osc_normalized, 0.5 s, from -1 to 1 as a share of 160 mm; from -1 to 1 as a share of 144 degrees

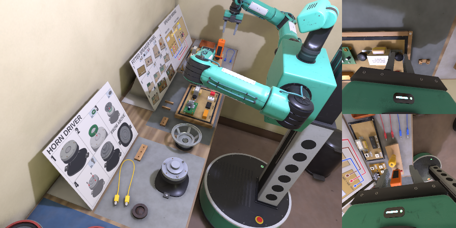R 404 -521 255, -1 0 -100, -100 -2 1, 58. L 477 -157 54, 1 0 -100, -21 -98 0, 23. Base. Camera 371 1124 950, 14 -73 -67, -95 -29 12

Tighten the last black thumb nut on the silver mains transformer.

[0.000, 0.000, 0.000, 0.000, 0.000, 0.000, -0.05, -0.005, -0.004, -0.002, 0.000, 0.002, -0.436, 0.77, 0.000, 0.000, 0.000]
